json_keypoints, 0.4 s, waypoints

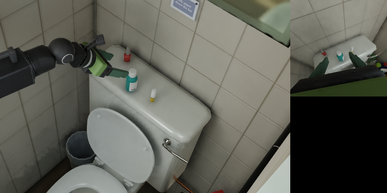R 252 871 1077, 17 73 -66, 97 -23 0, 79. Camera 781 235 2000, -32 52 -79, 76 64 11
{"arm": {"points": [231.4, 783.5, 1156.2, 203.3, 882.3, 1076.9, 299.8, 859.9, 1076.6]}}

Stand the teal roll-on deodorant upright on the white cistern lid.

{"arm": {"points": [231.5, 783.5, 1048.6, 203.5, 882.5, 969.4, 299.9, 860.1, 969.1]}}
